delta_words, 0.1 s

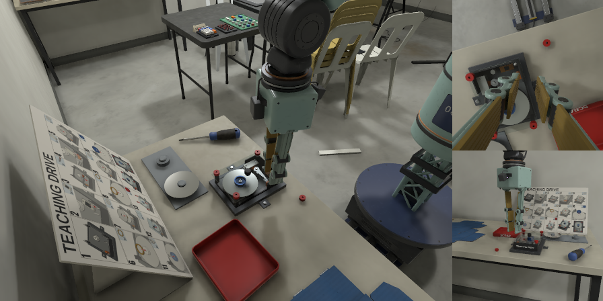R 104 482 447, 1 100 0, 17 0 -99, 31. Base. Camera 1360, -2 68 73, 100 3 0

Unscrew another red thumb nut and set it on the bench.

R left 36 away 9 cw 20 tipleft 1 B500500500
